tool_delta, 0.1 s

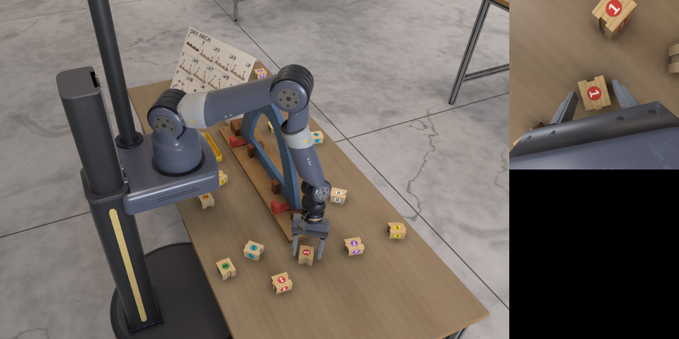R 171 1143 886, -7 94 -33, -98 -1 18, 66. Base. Camera 1170, 0 67 74, 100 -1 0

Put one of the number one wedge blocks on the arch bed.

R497500508500500500500
